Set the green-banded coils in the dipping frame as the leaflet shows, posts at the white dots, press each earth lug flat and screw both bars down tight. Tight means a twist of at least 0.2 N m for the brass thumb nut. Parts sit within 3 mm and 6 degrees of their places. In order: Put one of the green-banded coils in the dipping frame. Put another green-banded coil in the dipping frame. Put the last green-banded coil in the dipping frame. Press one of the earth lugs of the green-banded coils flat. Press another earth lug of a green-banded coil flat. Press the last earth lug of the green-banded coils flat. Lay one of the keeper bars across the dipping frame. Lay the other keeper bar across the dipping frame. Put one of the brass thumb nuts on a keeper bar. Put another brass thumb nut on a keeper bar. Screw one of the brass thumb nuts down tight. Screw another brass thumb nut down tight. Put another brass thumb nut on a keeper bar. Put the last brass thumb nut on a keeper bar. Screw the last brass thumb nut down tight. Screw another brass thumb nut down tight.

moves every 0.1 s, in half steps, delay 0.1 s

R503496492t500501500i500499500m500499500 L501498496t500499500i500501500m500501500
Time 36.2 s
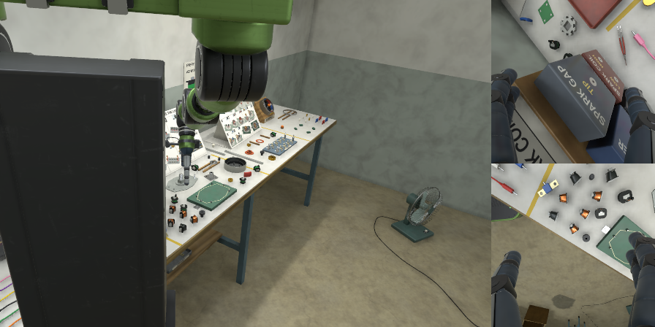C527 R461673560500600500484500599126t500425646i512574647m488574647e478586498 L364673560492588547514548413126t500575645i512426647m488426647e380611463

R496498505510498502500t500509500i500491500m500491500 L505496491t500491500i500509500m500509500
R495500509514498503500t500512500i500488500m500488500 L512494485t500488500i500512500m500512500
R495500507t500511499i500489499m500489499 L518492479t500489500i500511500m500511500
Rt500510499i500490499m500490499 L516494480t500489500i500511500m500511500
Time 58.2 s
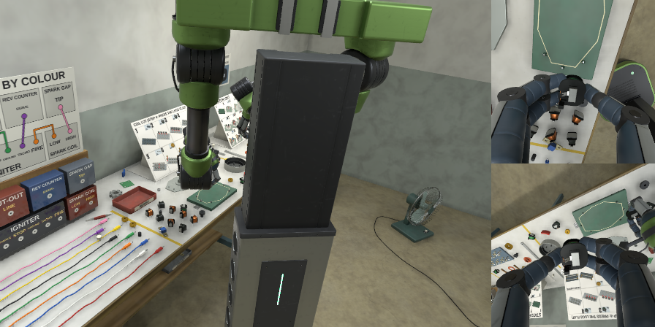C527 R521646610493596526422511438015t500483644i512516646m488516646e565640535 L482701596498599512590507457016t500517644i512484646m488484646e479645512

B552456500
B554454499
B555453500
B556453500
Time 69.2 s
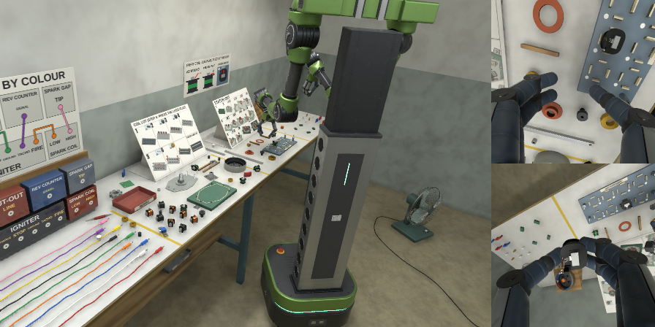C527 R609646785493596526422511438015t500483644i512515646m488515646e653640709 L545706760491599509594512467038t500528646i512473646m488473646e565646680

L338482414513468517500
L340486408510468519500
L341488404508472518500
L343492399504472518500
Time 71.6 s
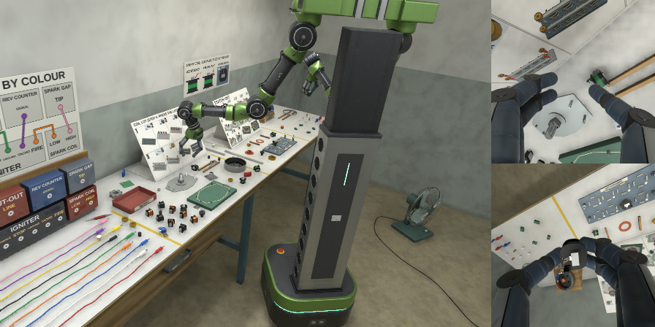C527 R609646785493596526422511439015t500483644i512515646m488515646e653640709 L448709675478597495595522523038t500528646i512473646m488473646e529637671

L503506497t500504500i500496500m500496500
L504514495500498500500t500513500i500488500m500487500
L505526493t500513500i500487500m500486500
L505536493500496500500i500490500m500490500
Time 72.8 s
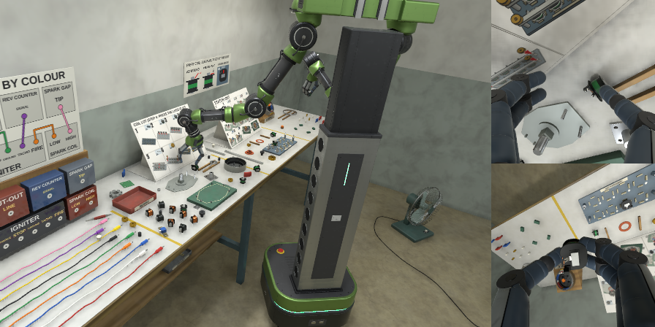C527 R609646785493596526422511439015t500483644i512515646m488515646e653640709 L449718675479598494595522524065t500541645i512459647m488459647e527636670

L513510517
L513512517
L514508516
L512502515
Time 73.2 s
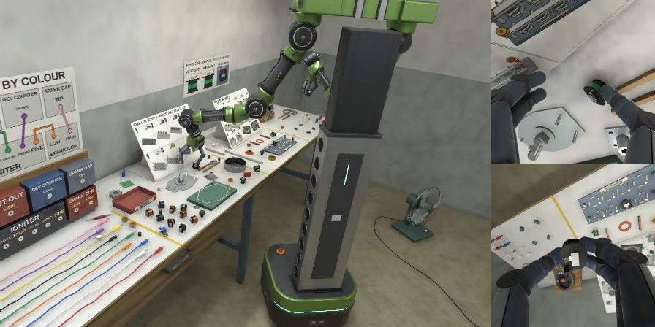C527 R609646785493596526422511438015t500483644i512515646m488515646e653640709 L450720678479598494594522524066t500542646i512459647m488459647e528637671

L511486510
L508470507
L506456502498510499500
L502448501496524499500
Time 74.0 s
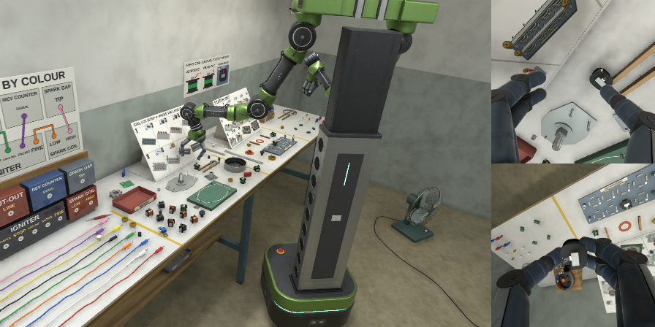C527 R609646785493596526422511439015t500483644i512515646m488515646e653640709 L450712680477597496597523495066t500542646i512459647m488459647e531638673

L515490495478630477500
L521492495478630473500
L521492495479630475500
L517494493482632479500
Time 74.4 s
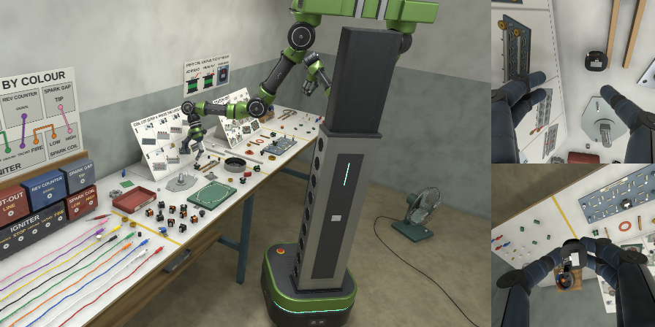C527 R609646785493596526422511439015t500483644i512515646m488515646e653640709 L452711679487599498567508426066t500542646i512459647m488459647e531638677

L513494494487634483500
L511494493491636484500
L508494495495634485500
L508494495496628488500
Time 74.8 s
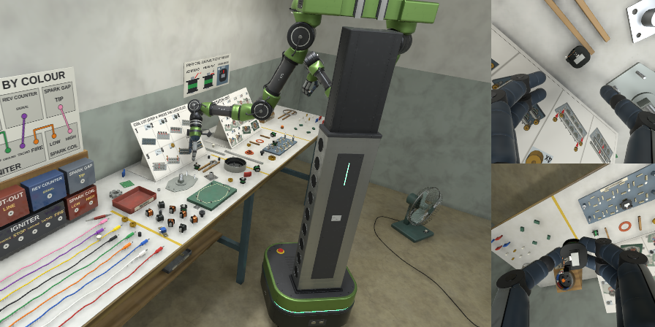C527 R609646785493596526422511439015t500483644i512515646m488515646e653640709 L453710679494600500510500401066t500542646i512459647m488459647e536640677

L508494495497606490500
L506494496498582495500
L504496495499550497500
hold
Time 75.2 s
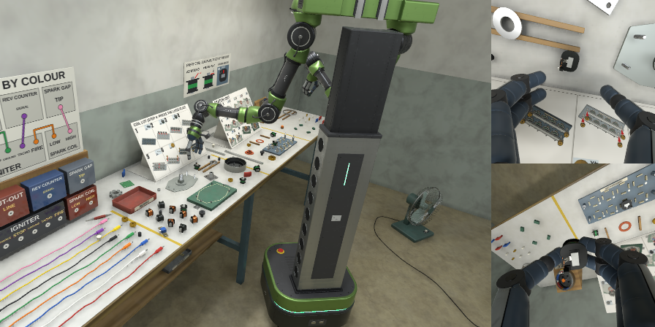C527 R609646785493596526422511439015t500483644i512515646m488515646e653640709 L454710679500600500456500410066t500542646i512459647m488459647e545643675

hold
L503498499
hold
hold
L504502499t500492500i500508500m500508500
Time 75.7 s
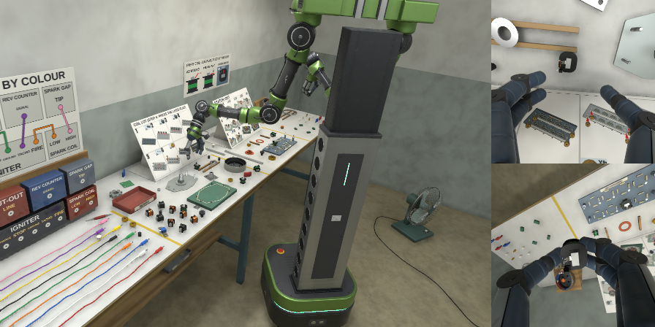C527 R609646785493596526422511439015t500483644i512515646m488515646e653640709 L454710678500600500449500414066t500542646i512459647m488459647e547644674

L508508501500502500500t500488500i500512500m500512500
L515520501500504500500t500488500i500512500m500512500
L519530500500506500500t500497500i500502500m500502500
Rt500509497i500491496 L523538500500506500500t500493498i500506499m500506499
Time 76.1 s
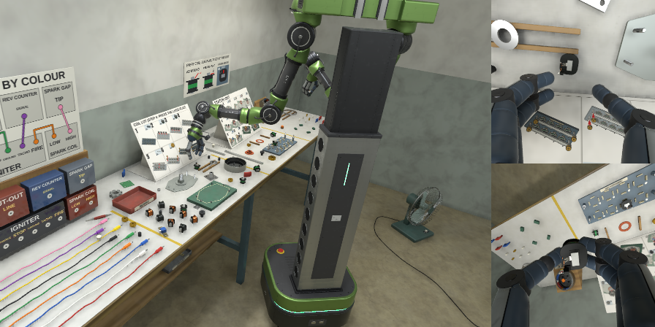C527 R609646785493596526422511439015t500483644i512515646m488515646e653640709 L455712679500600500448500414044t500531646i512470647m488470647e547644674

L523544500502506501500t500497500i500502500m500502500
L520548499t500493498i500506499m500506499
L513548498t500499500i500501500m500501500
L509544499500502500500t500501500
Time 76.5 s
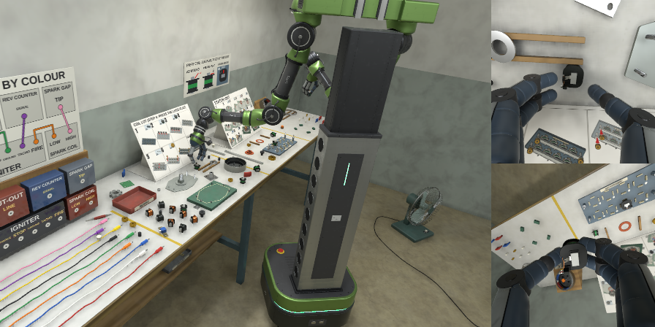C527 R609646785493596526422511439015t500483644i512515645m488515646e653640709 L458719679500600500446500416035t500526644i512474646m488474646e550644674

L504540499t500503501
L503530499t500502501
L503522499
L503512499
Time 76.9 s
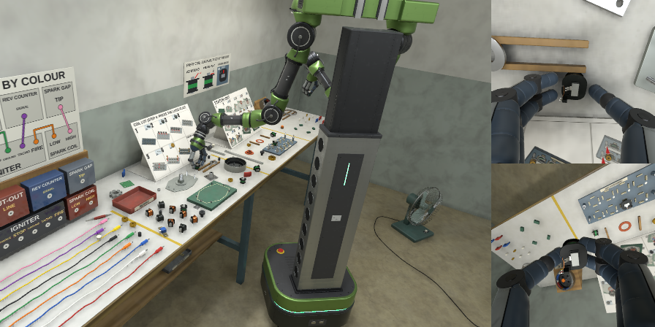C527 R609646785493596526422511439015t500483644i512515645m488515646e653640709 L459725679500600500445500416038t500528645i512474646m488474646e549644674

hold
hold
Li500499501
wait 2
Lt500491500i500507501m500507501
Lt500498499i500501500m500501500
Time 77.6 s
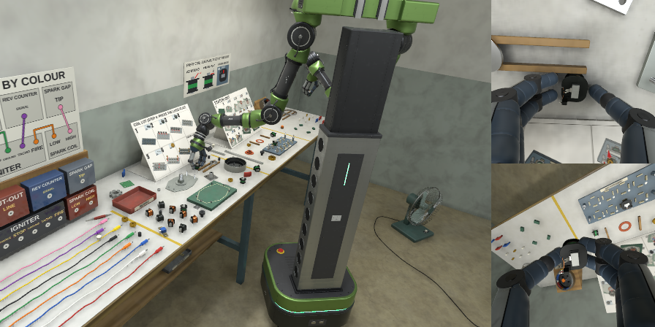C527 R609646785493596526422511439015t500483644i512515645m488515646e653640709 L458726679500600500445500416038t500528646i512474646m488474646e548644674

L503500497500502500500t500494498i500505499m500505499
Lt500489496i500510497m500509497
Lt500486496i500512497m500510497
Lt500490497m500508498
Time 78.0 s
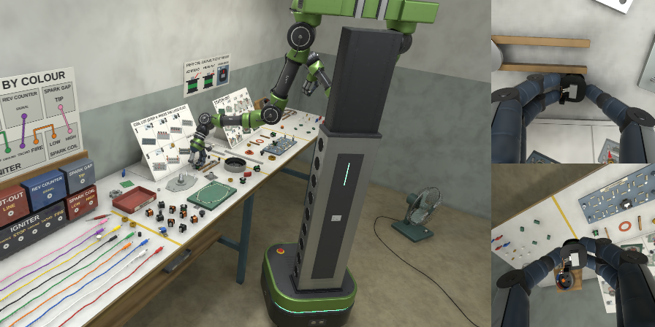C527 R609646785493596526422511439015t500483644i512515645m488515646e653640709 L458726679500600500445500416025t500520644i512478646m488479646e548644674

Li500509498m500507499
Lt500498500i500505499m500503500
L503494499t500497500i500506499
L503484499t500497500i500505499
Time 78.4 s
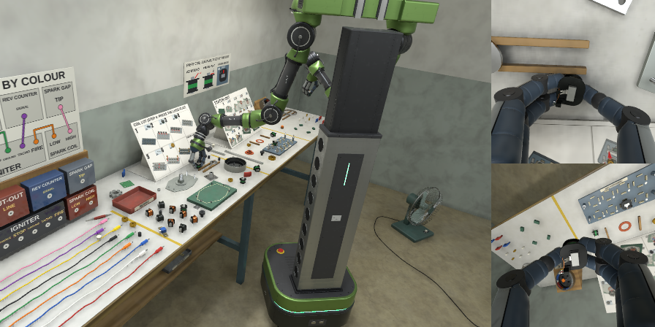C527 R609646785493596526422511439015t500483644i512515645m488515646e653640709 L458726679500600500445500417016t500516643i512482645m488484645e548644674

L503464497500498500500t500496499i500505499
L503444499t500495499m500503500
L503426499i500506499
L503418499m500504499
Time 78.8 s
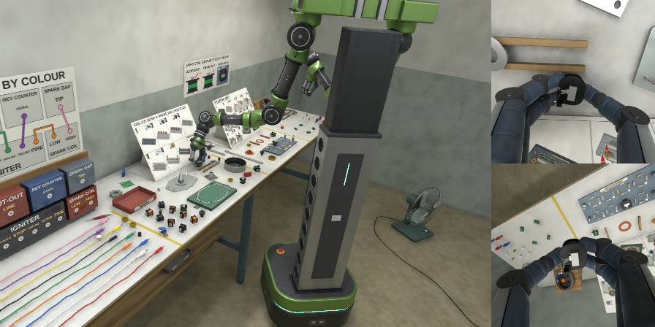C527 R609646785493596526422511439015t500483644i512515645m488515646e653640709 L459722679500600500445500416016t500516644i512482646m488484645e550644674

L503430499t500494498i500507498m500505498
L503450499t500493498i500508498m500506498
L501472498t500492497i500508497m500506498
Lt500491497i500508497
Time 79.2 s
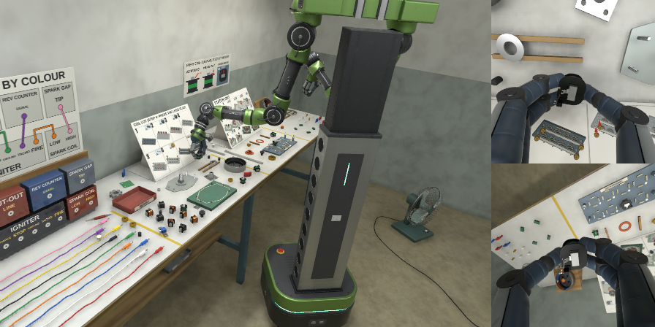C527 R609646785493596526422511439015t500483644i512515645m488515646e653640709 L459711679500600500445500416015t500516644i512483646m488484645e552645673

Li500509497m500507498
Ri500492498m500493498
Lt500492497i500508498
Lm500506498
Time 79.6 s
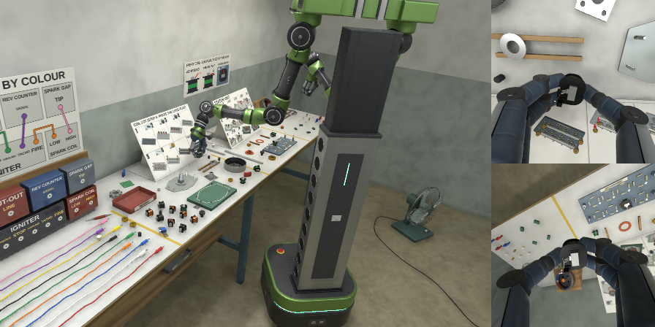C527 R609646785493596526422511439015t500483644i512515645m488515646e653640709 L459710679500600500445500416015t500516644i512483646m488485646e552645673

L504496501t500493498
L515494512500494500500
L530492528500488500500i500507498m500505498
L556488556502476501500t500494498
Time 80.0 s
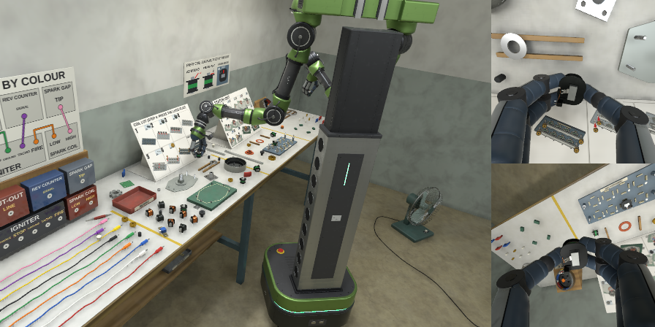C527 R609646785493596526422511439015t500483644i512515646m488515646e653640709 L459710679500600500446500416015t500516644i512483646m488485646e552645673

L580482584502464501500i500506498
L604476607502454501500t500495498m500504498
L618476621502446501500
L625476630504444501500m500504499
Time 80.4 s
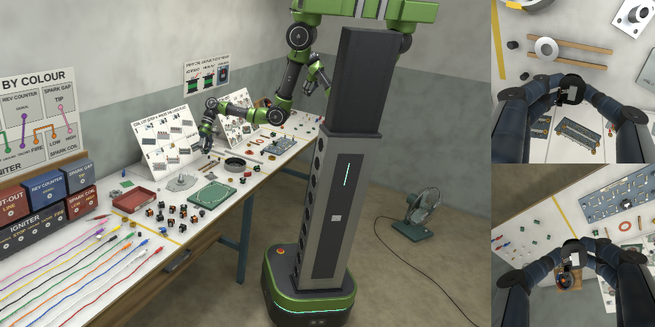C527 R609646785493596526422511439015t500483644i512515646m488515646e653640709 L471707693500600501463501407015t500516644i512483646m488485645e558646674

L625480636509444503500
L612482649519452511500t500493498m500505499
L596486658532460518500i500507498
L592488665542462519500m500505498
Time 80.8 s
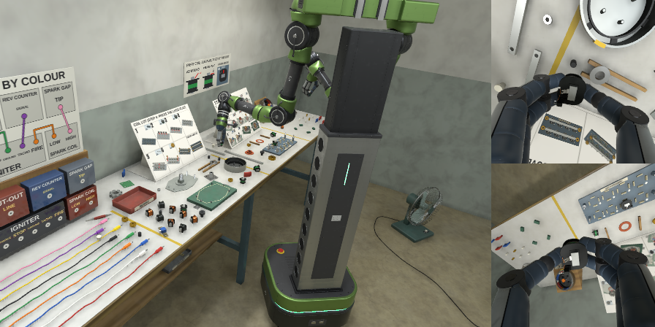C527 R609646785493596526422511439015t500483644i512515646m488515646e653640709 L487705712496600504488504401015t500516644i512483646m488485646e561646675

L593492665548460515500t500494498i500506498
L606494661549452507500m500504498
L616498655546444495500t500495499
L631500643542436483500i500505499m500504499
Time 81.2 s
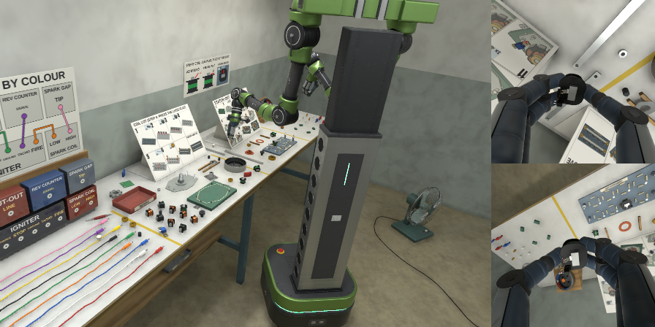C527 R609646785493596526422511439015t500483644i512515646m488515646e653640709 L501703738483596523508525403015t500516644i512483646m488485645e564646675

L642502632535430474500
L655506618521428465500
L665508602509428458500t500496499m500503499
L674512584493432455500t500497499i500504499m500502499
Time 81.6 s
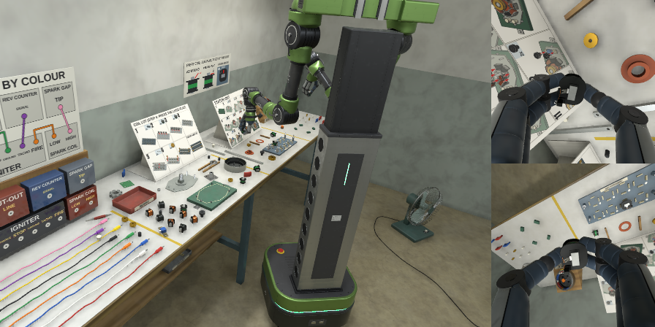C527 R609646785493596526422511439015t500483644i512515646m488515646e653640709 L521704760480592535543540419016t500516645i512483647m488485646e564646678

L679514569480438456500t500498499i500503499m500501499
L681518552467448463500t500499500i500502499m500501500
L677522540460456469500t500499500
L658522544468460478500t500498499i500503499
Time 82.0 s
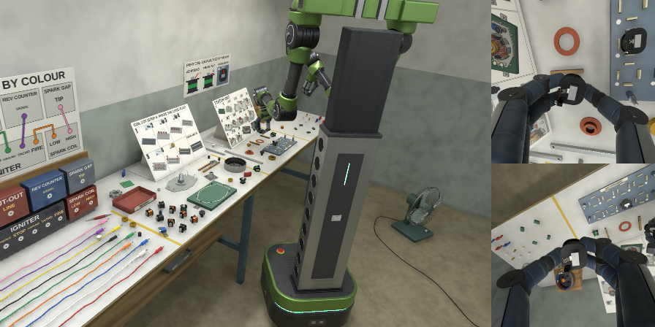C527 R609646785493596526422511439015t500483644i512515646m488515646e653640709 L548707772490597522575522437017t500517645i512483647m488484646e564645687

L637520551480462484500
L601514549493468491500i500502499
L571510538500476494500t500497499i500503499
L541504523501486496500t500496499i500504499m500502499
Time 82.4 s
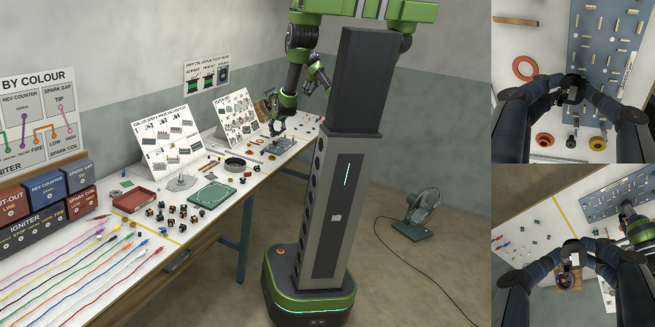C527 R609646785493596526422511439015t500483644i512515646m488515646e653640709 L570710779496600507587507452017t500517645i512483647m488484646e566642698

Lt500495499m500503499
Li500505499
Lm500504499
Lt500496499i500504499m500503499
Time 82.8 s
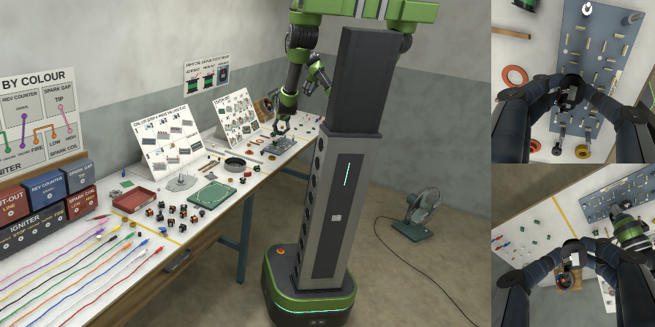C527 R609646785493596526422511439015t500483644i512515646m488515646e653640709 L575711782498600507590505457016t500517645i512483647m488485646e567641700

Lt500497499i500503499m500502499
Lt500499500i500502500m500501500
L501504498m500499500
L499510497i500501499
L498520499501500498500t500500499
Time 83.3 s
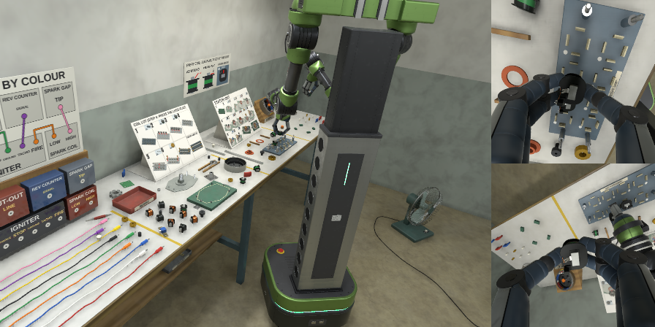C527 R609646785493596526422511439015t500483644i512515646m488515646e653640709 L575711782498600507590505457017t500517645i512482647m488484646e567641700

L498528499i500501499
L498534499t500499499
L499536497503500499500t500495499i500504499m500503500
L499536497t500492498i500506499m500505499
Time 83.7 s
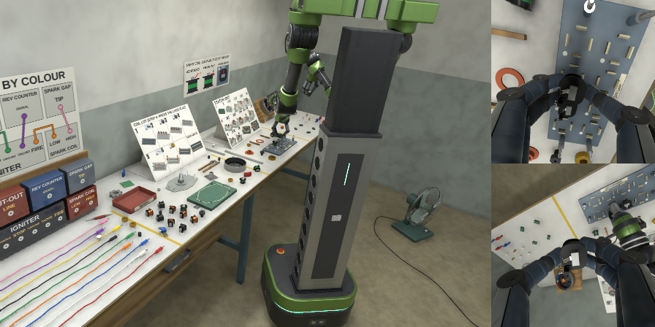C527 R609646785493596526422511439015t500483644i512515646m488515646e653640709 L574716782499600507590504457018t500518645i512482646m488484646e566641701

L499532497t500490497i500509498m500508498
L501526498t500492497i500508498m500506498
L501522498t500495498i500506498m500504499
L501516498t500496499i500504498m500503499
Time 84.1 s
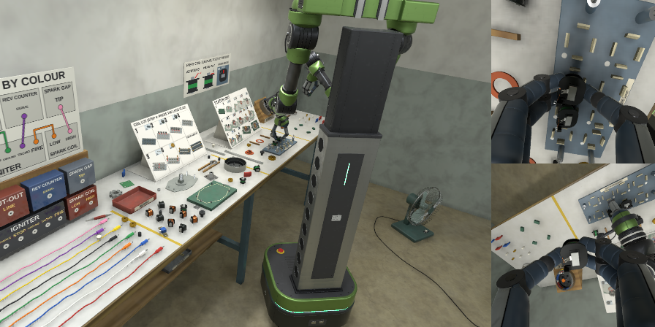C527 R609646785493596526422511439015t500483644i512515646m488515646e653640709 L574721782499600508590505457015t500516645i512483647m488485646e566641702

L501510498t500498500i500503499m500502500
Lt500498500m500501500
L501502498t500499500i500502500
Lm500501500
Lm500500499
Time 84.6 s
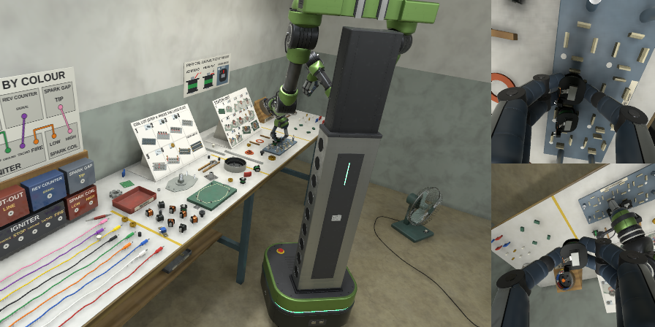C527 R609646785493596526422511439015t500483644i512515646m488515646e653640709 L574723782499600508590505457016t500517645i512482647m488484646e566640703

hold
Lt500499500i500501500
Lt500499500m500500501
Lt500500499m500500501
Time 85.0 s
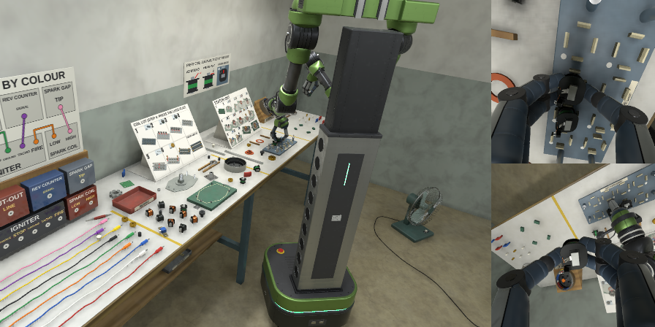C527 R609646785493596526422511439015t500483644i512515646m488515646e653640709 L574723782499600508590504457017t500517645i512482647m488484646e566640703

L501500498t500501500i500499500
Lt500502500i500498500m500498499
Lt500503500i500496500m500496499
Ri500491496m500492497 Lt500505500i500494500m500495499
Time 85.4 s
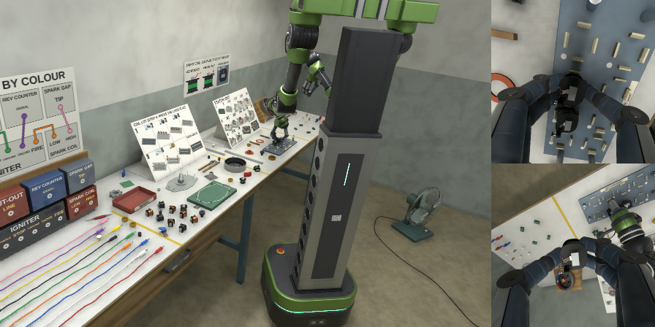C527 R609646785493596526422511439015t500483644i512515646m488515646e653640709 L574723782499600508590505457018t500518645i512482647m488483647e566640703

L501498498t500510500i500489500m500492500
L501494498t500510501i500488501m500493501
L501488498t500505501i500493501
L503474499t500501500i500499500
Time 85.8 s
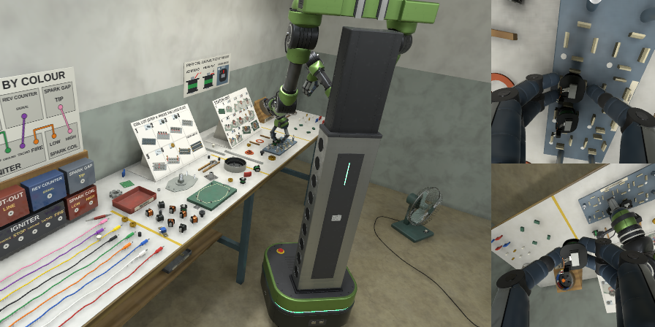C527 R609646785493596526422511439015t500483644i512515645m488515646e653640709 L574723782499600508590505457035t500527645i512474647m488476646e566640703

L501460496
L496446488498502499500i500502500
L487440476496504501500
L476444461492508499500i500501500
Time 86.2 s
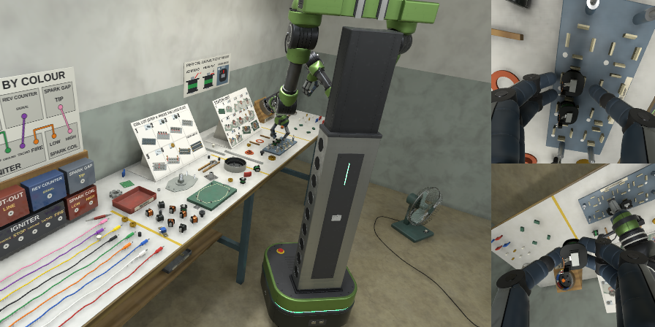C527 R609646785493596526422511439015t500483644i512515645m488515646e653640709 L574718782499600508590505457038t500528645i512472647m488474647e566641701

L467456450489512500500
L466474447487512500500
L471488456489510500500
L483496470
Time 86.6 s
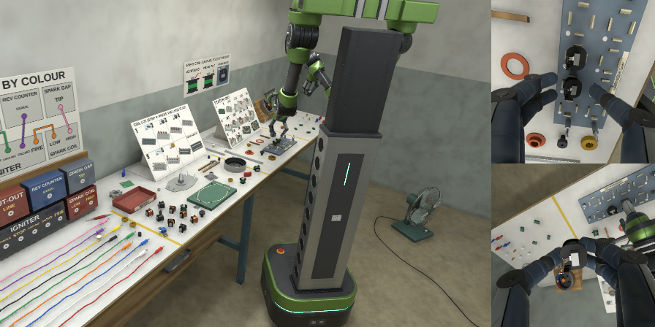C527 R609646785493596526422511439015t500483644i512515645m488515646e653640709 L569710775500600504588502452038t500528645i512473647m488474647e566642696

L491500484496504501500
hold
hold
hold
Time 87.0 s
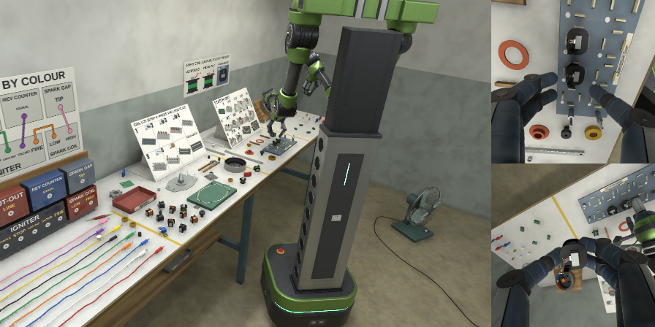C527 R609646785493596526422511439015t500483644i512515645m488515646e653640709 L567710772500600501587501450038t500528645i512473647m488474647e565643695

L501504496
L501512496
L501524496
L503534499
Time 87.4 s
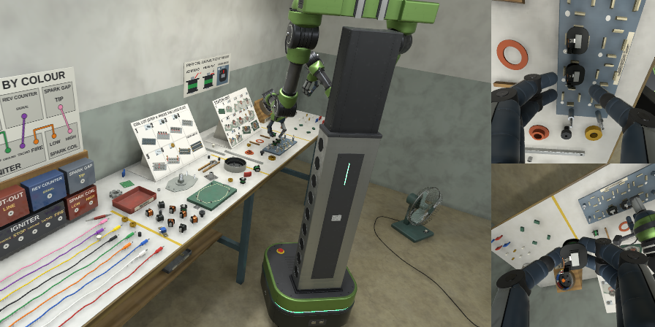C527 R609646785493596526422511439015t500483644i512515645m488515646e653640709 L567711772500600500586501450038t500528645i512473647m488474647e565643695

L503542499
L503542499
L501538498
L501532498503502499500
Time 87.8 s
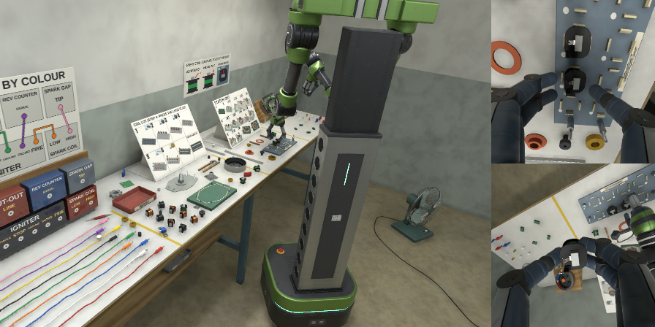C527 R609646785493596526422511439015t500483644i512515645m488515646e653640709 L567718772500600500586500450038t500528645i512473647m488474647e565642697

L501528498
L501522498
L501516498500500500500
L501510498
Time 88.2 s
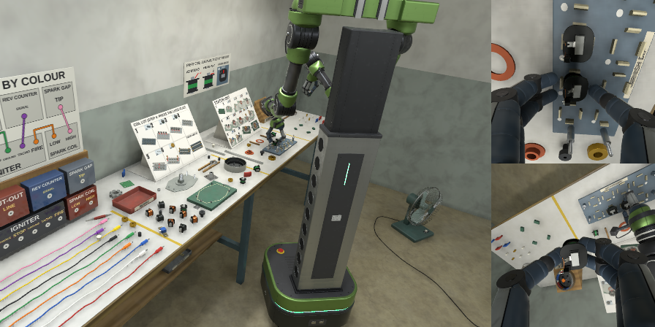C527 R609646785493596526422511439015t500483644i512515645m488515646e653640709 L567722772500600501586500449038t500528645i512473647m488474647e565642698

hold
L503502499
hold
hold
hold
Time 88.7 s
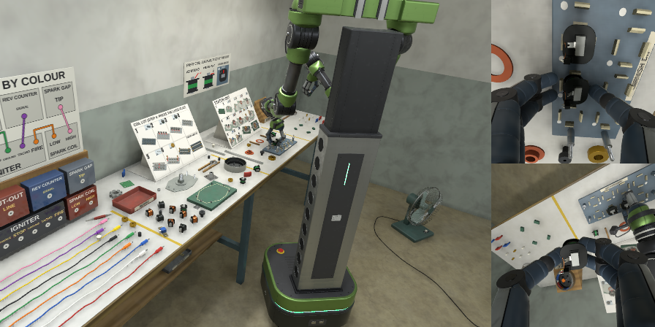C527 R609646785493596526422511439015t500483644i512515645m488515646e653640709 L567723772500600501586500449038t500528645i512473647m488474647e565642698

L501494498t500496500i500505500m500505500
L501492498500502500500t500490500
L501492498t500493500i500505500m500505500
Lt500502500i500505500m500505500
Li500505500m500506500
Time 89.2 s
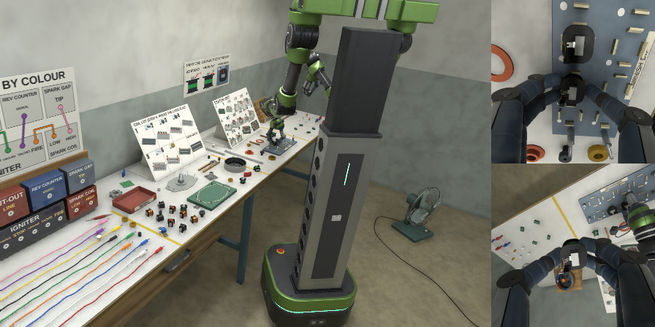C527 R609646785493596526422511439015t500483644i512515645m488515646e653640709 L567723772500600501586500449026t500521645i512478647m488478647e565642698

Lt500495499i500502499m500502499
Lt500488497i500504498m500504498
L503496499t500484496i500507497m500507497
L501490498t500488496i500509497m500510497
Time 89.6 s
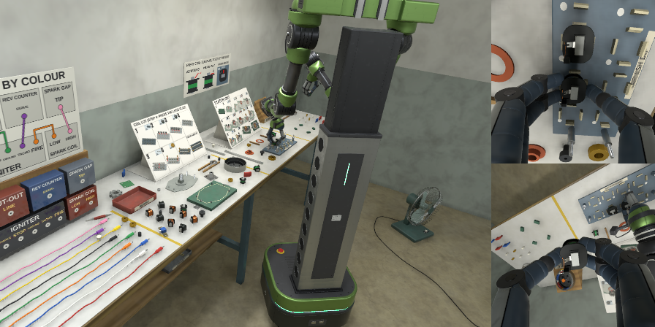C527 R609646785493596526422511439015t500483644i512515645m488515646e653640709 L567723772500600501586500449023t500521645i512481646m488481646e565642698

L501480498t500490496m500509497
L501470496t500491497i500508498m500509497
L501460496500498500500
L503460499
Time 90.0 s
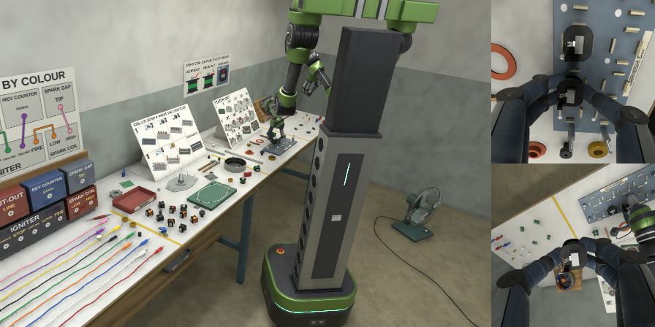C527 R609646785493596526422511439015t500483644i512515645m488515646e653640709 L567721772500600501586500448015t500515643i512483645m488483646e565642698

L503468499
L501480498
hold
hold
